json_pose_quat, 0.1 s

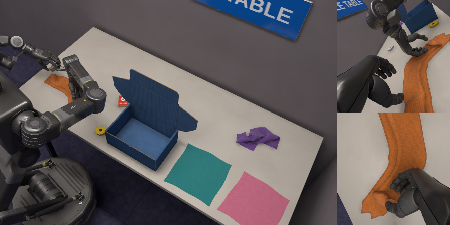R 348 52 843, -49 -58 -65, 42 50 -76, 30, tips 15 24 124, 21 70 125, 4 70 125, -13 70 121, -27 72 109. L 368 268 908, 19 -28 -94, -53 78 -34, 50, tips 15 -14 125, 21 -79 125, 4 -80 125, -12 -80 122, -27 -82 109. Base. Camera -155 -1068 2297, 45 39 -81, 69 -72 4
{"right": {"position": [0.348, 0.052, 0.843], "rotation": [0.143, -0.310, -0.854, 0.394], "gripper": 0.030, "thumb": [0.015, 0.024, 0.124], "index": [0.021, 0.070, 0.125], "middle": [0.004, 0.070, 0.125], "ring": [-0.013, 0.070, 0.121], "little": [-0.027, 0.072, 0.109]}, "left": {"position": [0.368, 0.268, 0.908], "rotation": [0.052, -0.291, 0.941, -0.167], "gripper": 0.050, "thumb": [0.015, -0.014, 0.125], "index": [0.021, -0.079, 0.125], "middle": [0.004, -0.080, 0.125], "ring": [-0.012, -0.080, 0.122], "little": [-0.027, -0.082, 0.109]}, "base": [0.000, 0.000, 0.000]}

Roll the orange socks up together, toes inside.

{"right": {"position": [0.354, 0.060, 0.845], "rotation": [0.135, -0.313, -0.862, 0.374], "gripper": 0.036, "thumb": [0.015, 0.021, 0.124], "index": [0.021, 0.073, 0.125], "middle": [0.004, 0.073, 0.125], "ring": [-0.013, 0.073, 0.121], "little": [-0.027, 0.075, 0.109]}, "left": {"position": [0.368, 0.269, 0.908], "index": [0.021, -0.080, 0.125]}}
